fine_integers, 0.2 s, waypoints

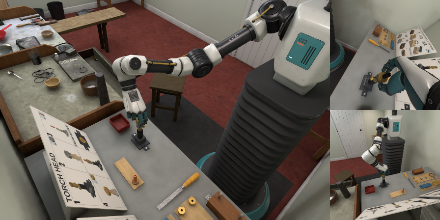R 564 -306 160, 0 -1 -100, 21 98 -1, 33, tips 16 23 124, 24 72 125, 6 71 125, -10 43 56, -22 42 51. Base. Camera 887 204 828, -47 -52 -71, -78 63 6
56437,-30561,15965,3294,31230,-97,3318,1551,2314,12426,2393,7166,12509,562,7098,12502,-970,4310,5572,-2208,4188,5064,0,0,0

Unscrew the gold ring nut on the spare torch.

56378,-30510,15891,8540,30241,-86,3770,1569,2083,12427,2407,7325,12501,560,7259,12497,-1018,4261,5593,-2153,4198,5127,-10,16,0
